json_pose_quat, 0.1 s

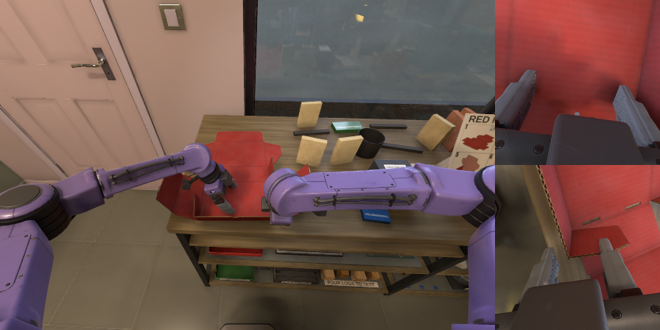R 438 -82 866, 34 -2 -94, 94 -3 34, 50. L 533 57 799, -1 -41 -91, -100 3 0, 93. Base. Head 0 47. Camera 126 0 1395, 68 0 -73, 0 -100 0
{"right": {"position": [0.438, -0.082, 0.866], "rotation": [0.128, 0.710, 0.683, 0.118], "gripper": 0.050}, "left": {"position": [0.533, 0.057, 0.799], "rotation": [0.149, 0.680, -0.703, 0.146], "gripper": 0.093}, "base": [0.000, 0.000, 0.000], "head": [0.001, 0.820]}

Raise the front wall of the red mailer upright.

{"right": {"position": [0.460, -0.081, 0.861], "rotation": [0.142, 0.704, 0.681, 0.145]}, "left": {"position": [0.532, 0.056, 0.787], "rotation": [0.149, 0.677, -0.706, 0.145], "gripper": 0.094}}
